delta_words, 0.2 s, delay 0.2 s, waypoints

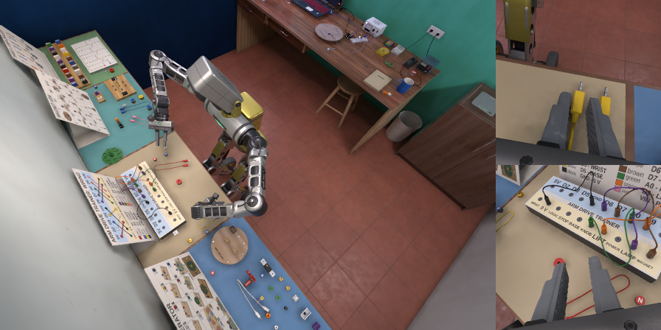R -367 1012 639, -6 67 -74, -100 0 9, 24. L -40 1215 386, 54 74 40, 60 0 -80, 19. Base. Camera 1245, 7 88 47, 100 -8 0

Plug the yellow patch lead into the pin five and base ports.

R near 1 open 16 L right 3 down 11 away 1 close 19 B500500500
